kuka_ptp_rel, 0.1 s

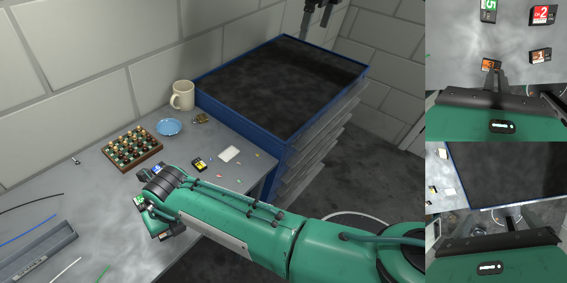R joints 101 1 -76 75 -83 106 -103, 568 108 1242, 0 0 -100, 0 -100 0, 110. L joints 98 81 -119 75 101 -62 -22, 522 702 933, 13 -4 -99, -22 -98 1, 10. Torso joints 709. Camera 260 849 1545, 47 -51 -72, -72 -70 3

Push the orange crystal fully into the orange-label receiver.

L: PTP_REL {A1 -0.34, A2 -1.42, A3 -0.17, A4 -1.36, A5 -0.01, A6 -1.89, A7 0.21}
L: GRIP(5.8)
